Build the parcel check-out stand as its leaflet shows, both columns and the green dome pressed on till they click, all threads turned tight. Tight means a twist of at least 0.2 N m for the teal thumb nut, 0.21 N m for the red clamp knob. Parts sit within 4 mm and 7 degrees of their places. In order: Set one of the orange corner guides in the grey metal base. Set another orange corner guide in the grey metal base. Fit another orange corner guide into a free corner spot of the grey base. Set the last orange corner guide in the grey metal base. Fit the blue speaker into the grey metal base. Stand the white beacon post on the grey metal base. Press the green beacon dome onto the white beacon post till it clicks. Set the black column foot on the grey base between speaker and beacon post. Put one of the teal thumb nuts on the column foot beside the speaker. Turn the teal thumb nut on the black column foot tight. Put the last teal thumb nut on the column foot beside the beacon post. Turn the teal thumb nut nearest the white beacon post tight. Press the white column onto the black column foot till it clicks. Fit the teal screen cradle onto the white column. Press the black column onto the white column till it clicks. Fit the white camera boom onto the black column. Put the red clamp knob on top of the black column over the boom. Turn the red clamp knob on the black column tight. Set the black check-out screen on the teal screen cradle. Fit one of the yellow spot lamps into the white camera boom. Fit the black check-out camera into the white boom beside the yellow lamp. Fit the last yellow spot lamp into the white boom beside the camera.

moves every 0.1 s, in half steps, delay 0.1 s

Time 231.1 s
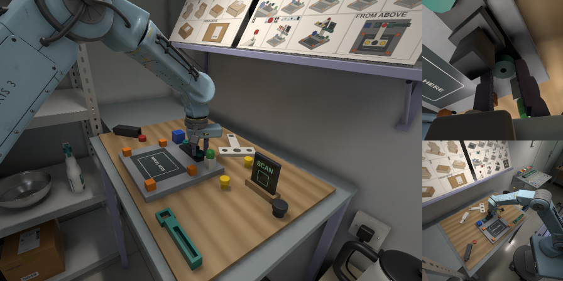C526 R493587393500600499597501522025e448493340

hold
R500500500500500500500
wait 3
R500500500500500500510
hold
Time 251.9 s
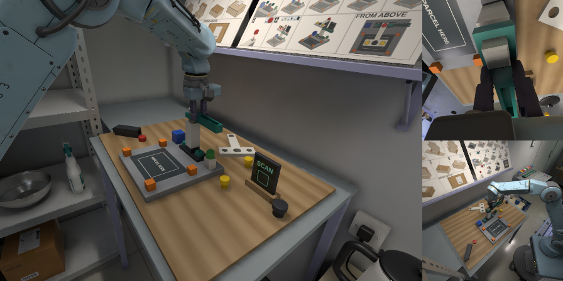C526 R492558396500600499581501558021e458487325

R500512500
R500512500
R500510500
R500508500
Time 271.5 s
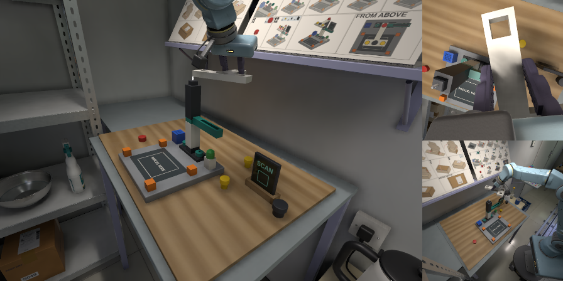C526 R513521394524586546588500453033e447475312

R439446429501528498500
R434470464501528498500
R430496502501528498500
R427522541501528498500
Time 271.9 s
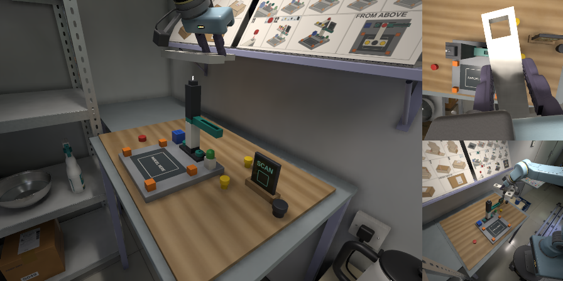C526 R499512383534585541577500436033e432467298

R422536565501526496500
R428542573503524497500
R436536565503522497500
R456526544503516499500
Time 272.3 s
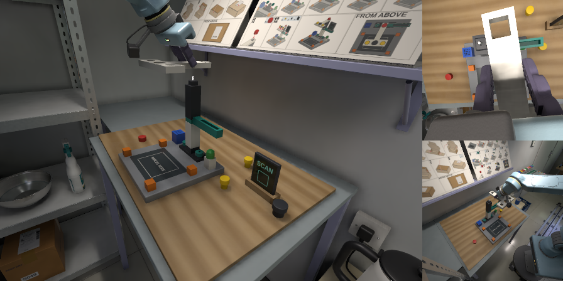C526 R485518394543583535564499424033e426467303

R474516527503510499500
R490506511502504501500
hold
hold
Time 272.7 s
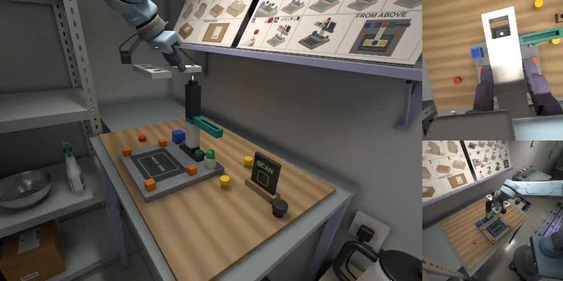C526 R479522401547582533558500418033e424469309

hold
hold
R500504500
R500510500
R500512500
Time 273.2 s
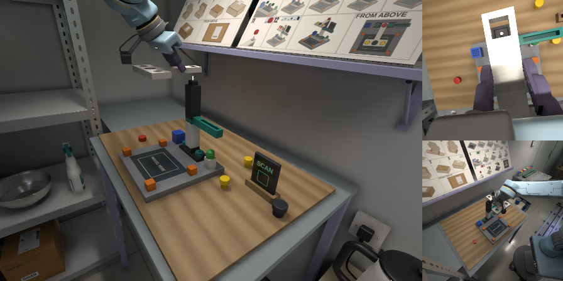C526 R479523401547582533558500419033e424469309

R500512500
R500510500
R500510500
R501510498
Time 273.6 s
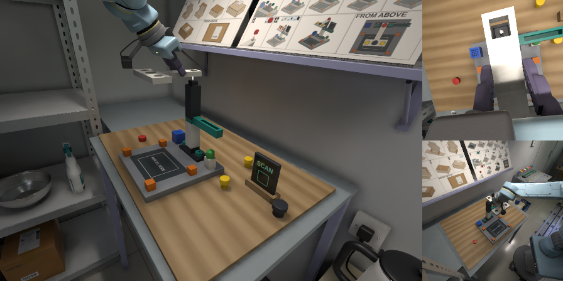C526 R479525401547582533558500419033e424469310

R501512498
R500512500
R500512500
R500510500
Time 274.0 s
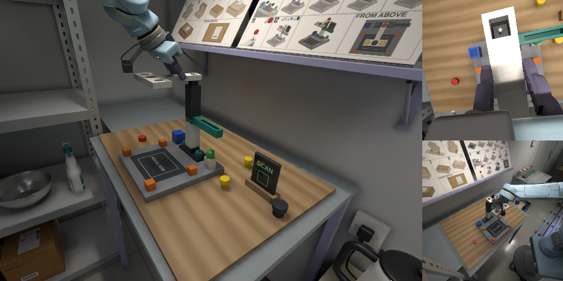C526 R479528401546582533558500418033e425469310

R500510500
R500512500
R502516501
R502512501
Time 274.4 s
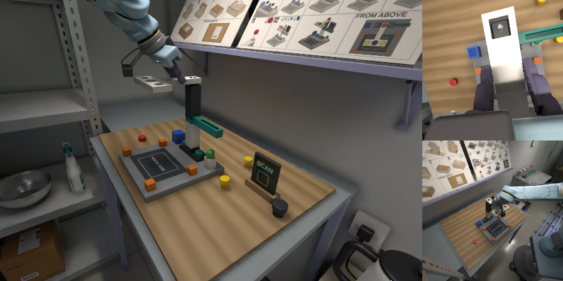C526 R479531401547582533558500418033e424469310

R502510501
hold
R502504501
hold
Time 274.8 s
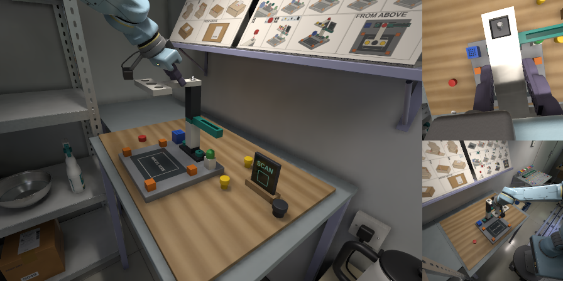C526 R479532401547582533558499419033e424469311

hold
R500500500500500500500
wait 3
R502500501500500500510
hold
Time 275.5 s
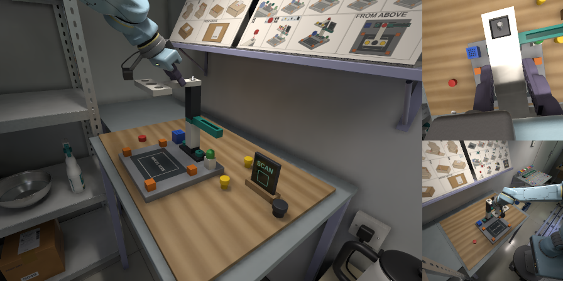C526 R479532401547582533558499419033e424469311

hold
hold
hold
hold
R497500503
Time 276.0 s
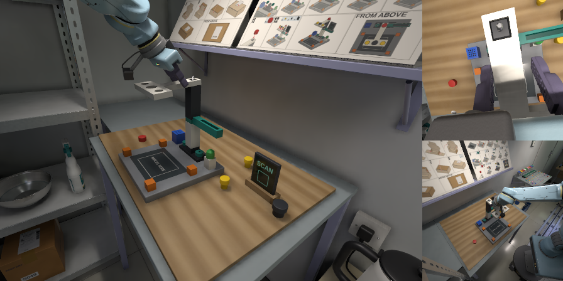C526 R479532401547582533558499419043e424469311

R496500507
R494494504
R494486500
R489474496
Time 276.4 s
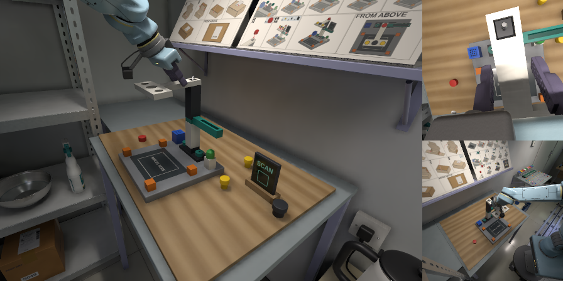C526 R478531402547582533558499419043e424470311

R481462494497500501500
R462454494494498504500
R442450498492496506496
R424456509489494507500
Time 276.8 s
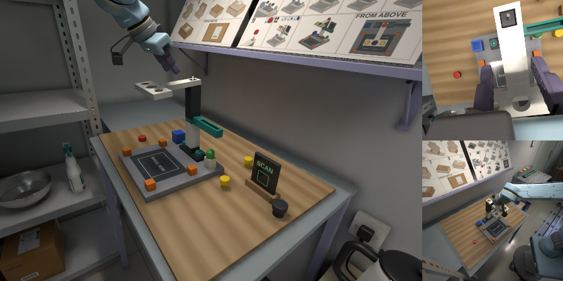C526 R473524401546583532559499419043e423468308

R412466526486492510500
R409486546485490514500
R415504560485490514500
R431532562486490512500
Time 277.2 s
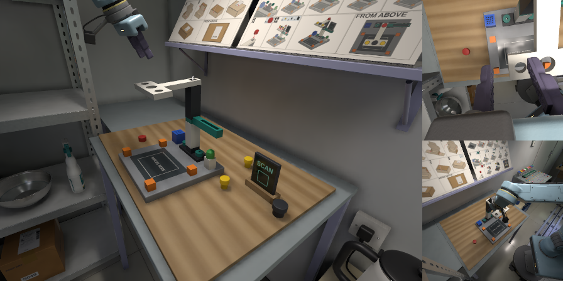C526 R453517408536590525564496423039e420470313

R447558560486490512500
R464584551485490514500
R476600542487490515500
R481612538487490515500
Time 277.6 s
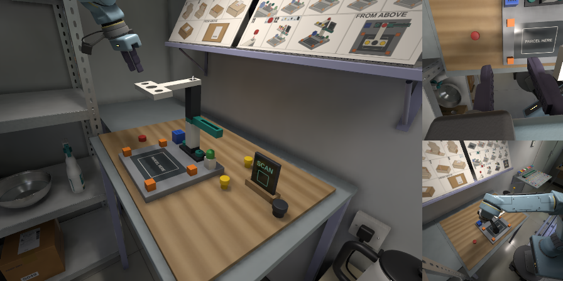C526 R442531420526595517570494429039e419478328

R484614537487490515500
R484614537487490515500
R484614537489490515500
R481614538489490515500
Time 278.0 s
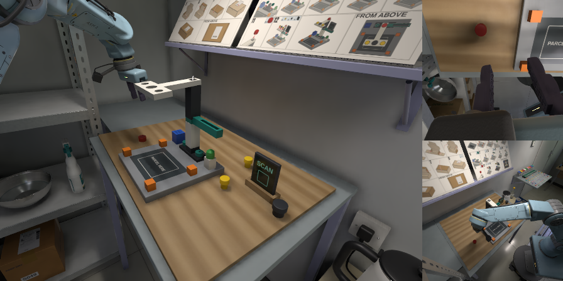C526 R439555428514599509576495435039e422488342

R484612537489490515500
R485600533489490513500
R489584526492492510500
R490560518496494507500
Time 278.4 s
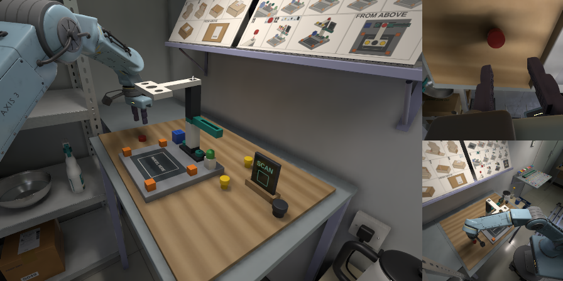C526 R435578435503600501581498441039e426502355

R494534513498496506500
R498512506
hold
R500500500
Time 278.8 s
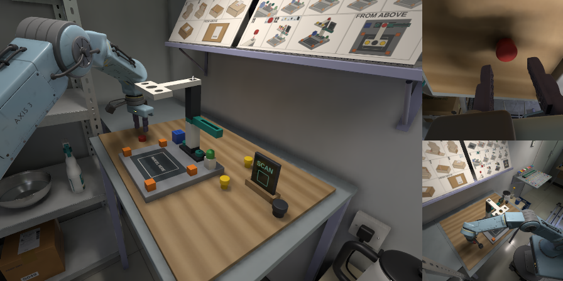C526 R434585437500600499582500443039e428509360

R500500500
R500504500
R501520496500492500500
R503540497498482499500
R503546497498480499500
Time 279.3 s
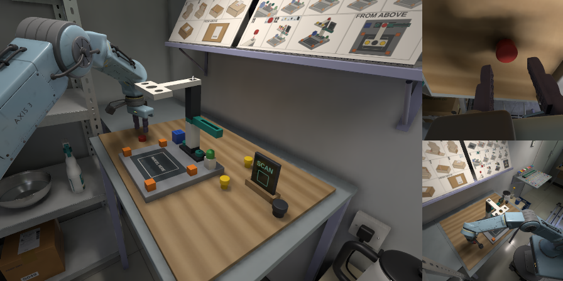C526 R434587437500600500583500445039e428510360

R501540498500482500500
R501526496500488500500
R503516497500494500500
hold
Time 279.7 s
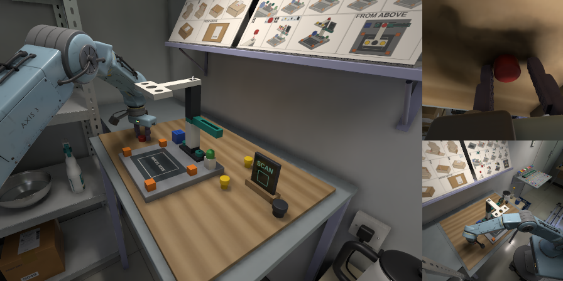C526 R435595437500600499589499455039e429513362

R500502500500498500500
R500500500
R500500500500500500461
hold
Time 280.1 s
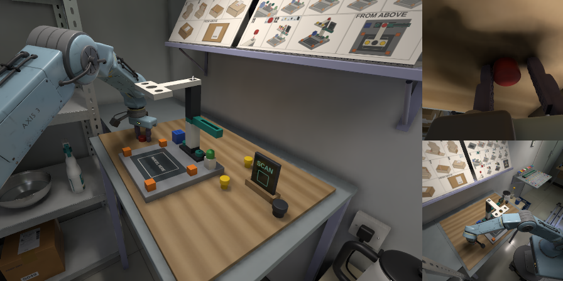C526 R435596436500600499590499457039e430513362

hold
hold
hold
hold
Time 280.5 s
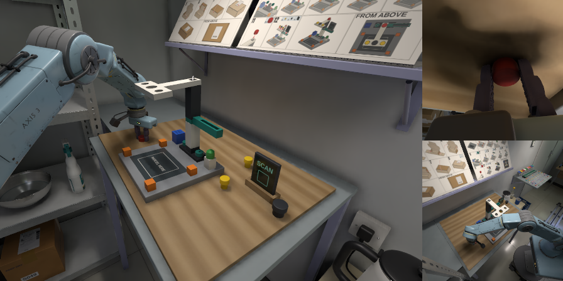C526 R435596436500600499590499457029e430513362

hold
hold
R500492500
R503482499
R511462493
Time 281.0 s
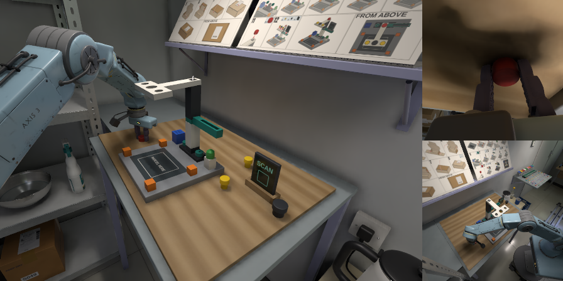C526 R435596436500600499590499457029e430513362

R521442488
R534420480
R547406473e526452460
R557398466
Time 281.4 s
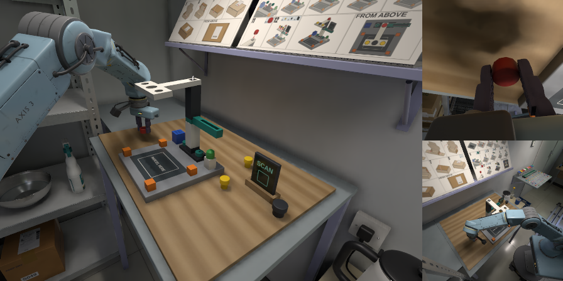C526 R439584434500600499590499457029e431506357

R559396462
R554396463
R553390461
R551388460500498500500
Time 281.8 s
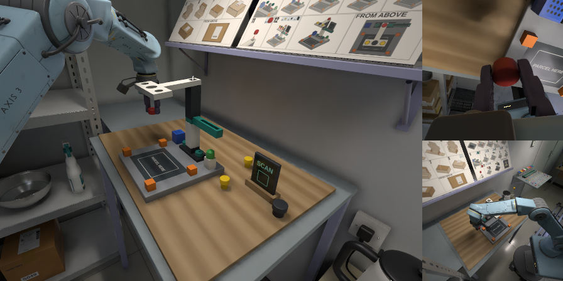C526 R451561426500600499590500457029e436496347

R545390458
R545392458
R548396457
R559416461
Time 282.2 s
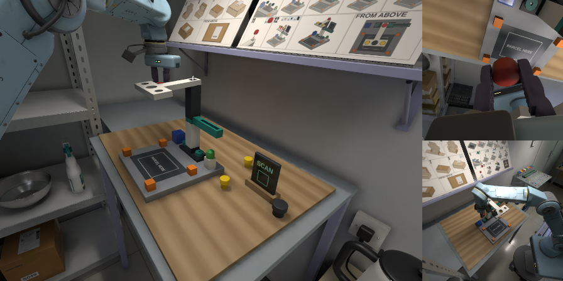C526 R462537417500600499591500458029e439489339

R574436461
R583464466
R583484471
R563496481
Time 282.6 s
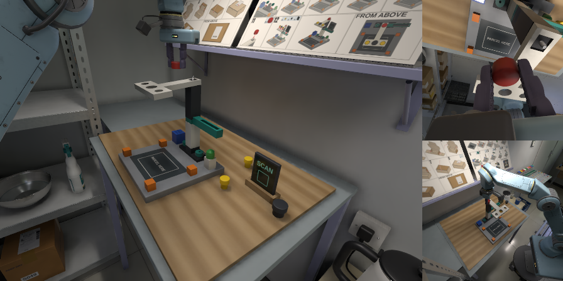C526 R477522409500600499591500458029e444488336

R540500488
R516500495
R507500498
hold
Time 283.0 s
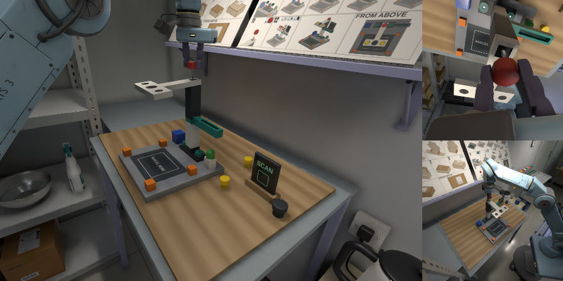C526 R486522405499600499591500458029e449490336

hold
R498510499
R498520499
R498520499
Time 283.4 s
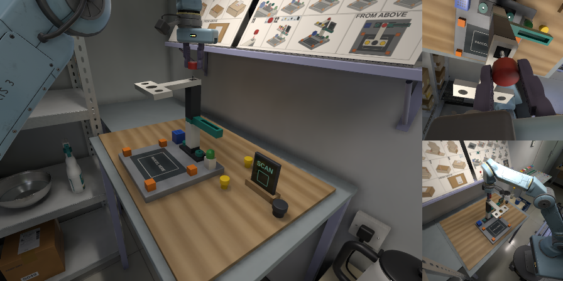C526 R487523405500600499591500458029e449490336

R500516500
R500514500
R500514500
R500514500499500502500
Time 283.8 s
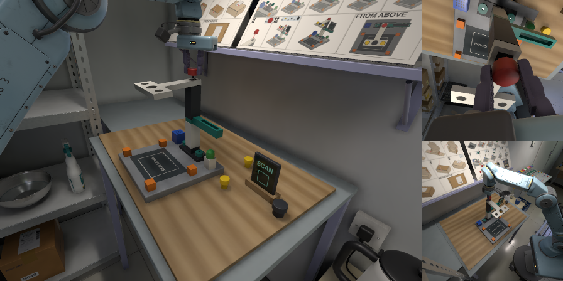C526 R486526405500600499591500458029e449489334

R499516502
R499518502
hold
hold
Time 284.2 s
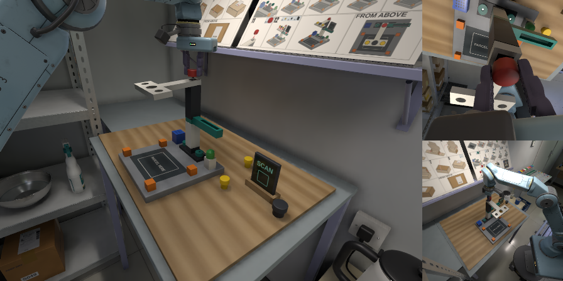C526 R486527405500600500591500458029e449488334

R500506500499500502500
R500494500500500500500
R500486500
R498480499
R500480500
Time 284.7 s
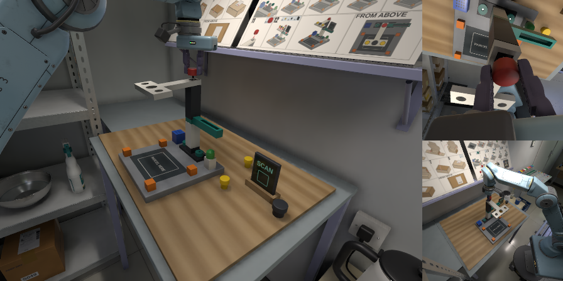C526 R486526405500600500591500458029e449489334

R500482500
R500490500
hold
hold
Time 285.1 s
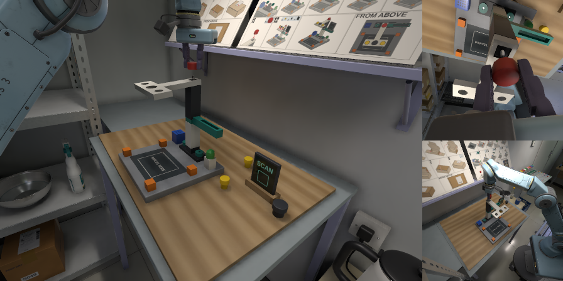C526 R486522405500600500591500458029e449489335

hold
R500504500
R500510500
R500512500
R500512500499500502500
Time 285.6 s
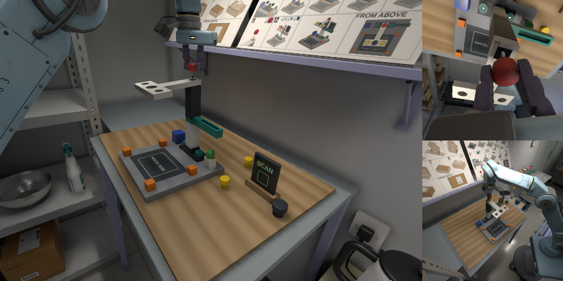C526 R486524405500600500591500458029e449489335

R500512500
R500512500
R500510500
R500510500
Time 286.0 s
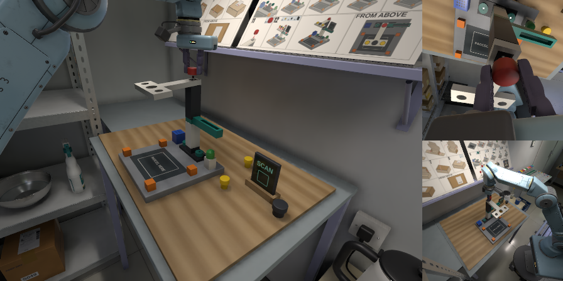C526 R486526405499600499591500458029e449489334

R500512500
R500512500
R499516502
R500500500500500500500
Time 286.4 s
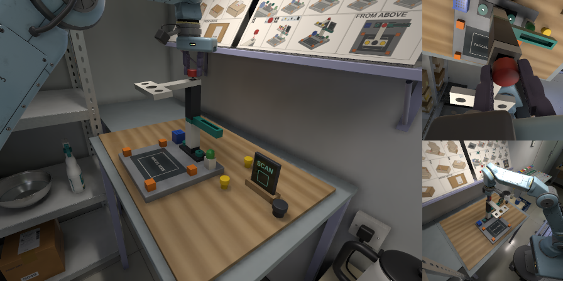C526 R486527405500600500591500458029e449488334

R500500500499500502500
R500500500
hold
hold
hold
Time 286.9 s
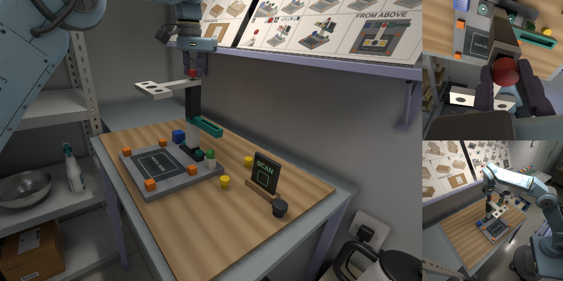C526 R486527405499600500591500458029e449488334

R500498500498500499500
R500492500
R499486502
R500484500
R500484500
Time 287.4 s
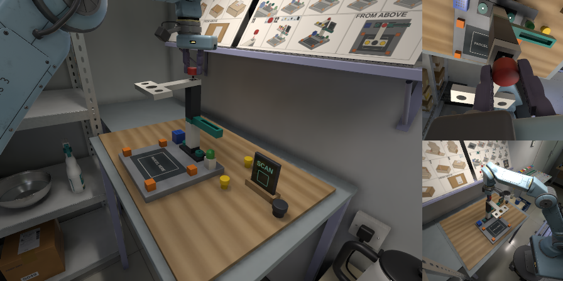C526 R486525405500600499591500458029e449489335

R500482500
hold
hold
hold
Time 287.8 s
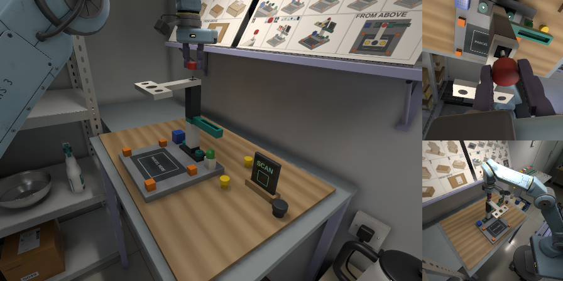C526 R486522405500600499591500458029e449490336

R500502500
R500506500
R500510500499500502500
R500512500
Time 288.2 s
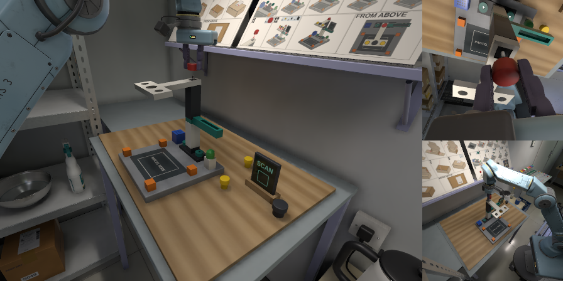C526 R486523405499600499591500458029e449490335

R500512500
R500510500
R500510500
R500512500
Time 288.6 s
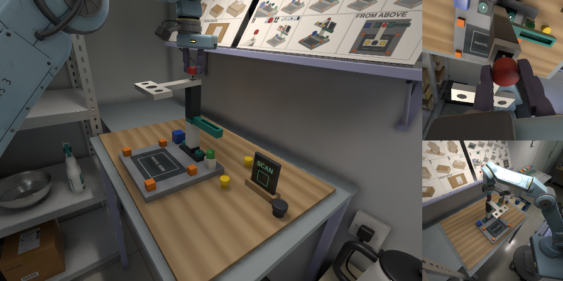C526 R486526405499600499591500458029e449489335

R500512500
R500512500
R500514500
R499516502
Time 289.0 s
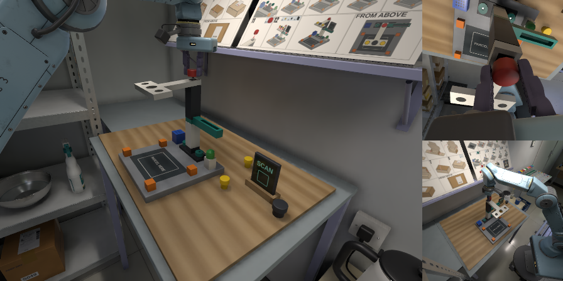C526 R486527405500600499591500458029e449489334

R500500500
hold
hold
R500500500
